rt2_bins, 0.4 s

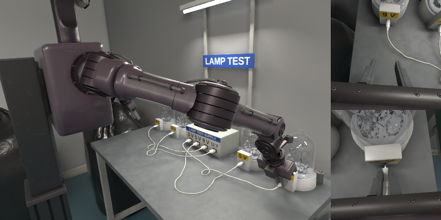R 594 -444 842, 45 0 -89, 0 -100 0, 11. L 471 437 930, 45 -1 -89, 0 -100 0, 38. Base. Camera -113 -792 1329, 53 81 -26, 82 -57 -7

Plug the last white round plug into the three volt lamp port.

0 139 128 129 129 127 128 255 127 128 128 128 128 128 168 128 128 128
